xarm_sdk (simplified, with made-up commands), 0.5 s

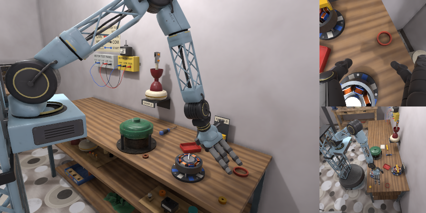R 728 -241 98, 47 -11 -88, -20 -98 1, 110, tips 0 -71 176, 30 121 160, 0 63 178, -30 121 160. Base. Camera 13 -741 583, 57 77 -29, 81 -59 3
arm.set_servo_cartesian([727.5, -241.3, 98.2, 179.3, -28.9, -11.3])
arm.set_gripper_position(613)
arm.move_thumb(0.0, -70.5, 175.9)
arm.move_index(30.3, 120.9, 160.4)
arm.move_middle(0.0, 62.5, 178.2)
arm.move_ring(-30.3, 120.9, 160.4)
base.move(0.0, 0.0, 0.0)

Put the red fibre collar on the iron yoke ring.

arm.set_servo_cartesian([798.0, -289.1, 68.4, 179.4, -25.3, -18.6])
arm.set_gripper_position(516)
arm.move_thumb(0.0, -61.8, 175.9)
arm.move_index(30.3, 124.4, 157.2)
arm.move_middle(0.0, 55.7, 178.0)
arm.move_ring(-30.3, 124.8, 156.7)
